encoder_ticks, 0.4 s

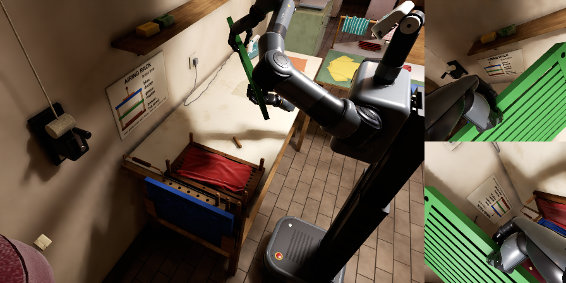R joints -13 26 -8 121 141 -20 58, 527 -136 1194, 38 40 83, 78 35 -53, 17, tips 17 29 123, 25 64 124, 6 61 124, -14 59 121. L joints 111 38 -69 91 83 -101 109, 577 -58 1416, 0 -22 -98, -86 -50 11, 17, tips 17 -31 123, 25 -66 124, 6 -64 124, -14 -62 121. Torso joints 812. Base. Camera 169 936 1885, 35 -64 -69, -88 -48 0
1898,2340,1962,3420,3650,1822,2705,17,17,29,123,25,64,124,6,61,124,-14,59,121,3313,2483,1265,3086,2997,901,3290,17,17,-31,123,25,-66,124,6,-64,124,-14,-62,121,812,0,0,2048

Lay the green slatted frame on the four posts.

1923,2501,1938,3465,3617,1882,2826,2,19,56,113,24,48,119,6,53,122,-13,55,119,3272,2546,1282,3119,3039,923,3334,2,20,-56,113,24,-53,120,6,-55,121,-14,-58,119,812,0,0,2048
